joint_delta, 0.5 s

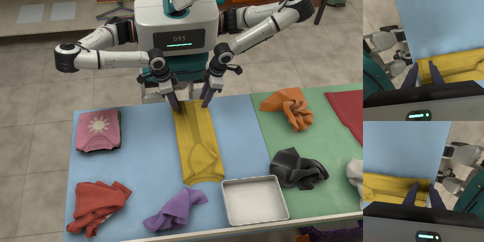R joints 112 33 -101 134 -80 65 9, 292 -38 26, 4 24 -97, -100 1 -4, 36. L joints 136 36 -126 138 -68 47 -5, 291 83 25, 3 -25 -97, 100 0 3, 36. Torso joints 210. Base. Camera 1194 -113 1115, -60 7 -80, 12 99 -1

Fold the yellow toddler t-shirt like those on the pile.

R495503494502490497500500 L495495495502489493508500
